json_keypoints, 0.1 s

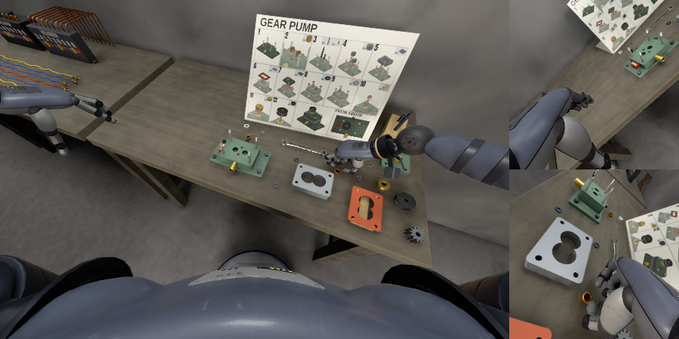R 451 -279 881, 0 0 -100, 50 87 0, 13, tips 17 27 106, 17 67 107, 6 44 74, -10 40 66, -22 39 60. L 400 399 1093, 0 0 -100, -87 50 0, 96, tips 15 12 123, 21 -106 124, 4 -106 125, -13 -107 122, -28 -104 102. Base. Head 1 58. Camera 119 2 1405, 52 1 -85, 2 -100 0
{"right": {"points": [451.0, -279.3, 1001.2, 442.7, -293.5, 881.2, 459.1, -264.9, 881.2], "thumb": [17.0, 27.3, 106.2], "index": [17.4, 67.1, 107.5], "middle": [6.3, 43.5, 73.8], "ring": [-9.9, 40.3, 66.1], "little": [-21.7, 39.2, 59.7]}, "left": {"points": [400.0, 399.1, 1213.0, 349.8, 427.6, 1092.8, 450.5, 370.0, 1093.1], "thumb": [15.1, 12.0, 123.1], "index": [21.1, -105.7, 124.2], "middle": [4.0, -106.2, 125.3], "ring": [-12.5, -106.9, 121.5], "little": [-28.1, -104.4, 102.2]}, "base": [0.0, 0.0, 0.000], "head": [0.023, 1.019]}

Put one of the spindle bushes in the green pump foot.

{"right": {"points": [451.0, -279.3, 998.1, 442.7, -293.6, 878.1, 459.3, -264.9, 878.1], "thumb": [16.9, 27.1, 106.3], "index": [16.7, 67.1, 107.6], "middle": [6.3, 43.5, 73.9], "ring": [-9.9, 40.4, 66.2], "little": [-21.5, 39.2, 59.8]}, "left": {"points": [399.9, 399.1, 1213.0, 349.8, 427.6, 1092.8, 450.4, 370.0, 1093.2]}}
